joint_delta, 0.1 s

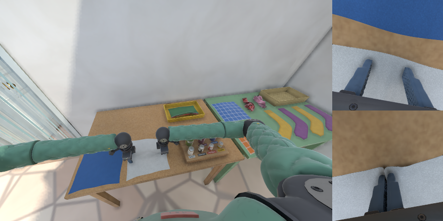R joints 51 41 -86 123 53 -88 -6, 516 -80 13, 0 0 -100, -100 4 0, 2. L joints 65 47 -101 124 -122 76 -10, 525 144 13, 0 0 -100, 100 -5 0, 51. Torso joints 789. Base. Head -12 42. Camera 143 -17 755, 72 -15 -67, -21 -98 0

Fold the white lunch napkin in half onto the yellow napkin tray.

R499500499499499502499498 L499499500499499499500500 B500500500
